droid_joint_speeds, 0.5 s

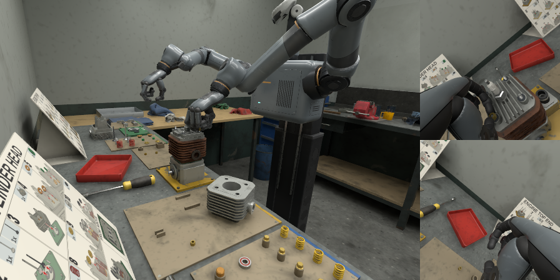R joints 61 109 -58 133 75 -58 58, 529 -327 236, -1 0 -100, 100 -10 -1, 9, tips 17 28 107, 26 64 109, 6 43 74, -13 40 67. L joints 128 50 -122 127 63 -47 107, 522 -6 179, 0 -1 -100, -99 14 0, 0, tips 17 -34 107, 25 -55 109, 6 -44 70, -13 -40 62. Torso joints 669. Base. Camera 977 584 379, -62 -73 -29, -77 64 4

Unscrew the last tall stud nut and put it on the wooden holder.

[0.00, -0.01, 0.00, -0.01, 0.00, -0.01, 0.00, 0.91, 0.000, 0.000, 0.000, 0.000, 0.000, 0.000, 0.000, 0.000, 0.000, 0.000, 0.000, 0.000, 0.03, -0.71, 0.31, -0.68, 1.35, -1.12, 1.33, 1.00, 0.001, -0.009, -0.004, -0.001, 0.008, -0.006, 0.000, 0.000, -0.009, 0.000, -0.001, -0.005, -0.001, 0.000, 0.000, 0.000]
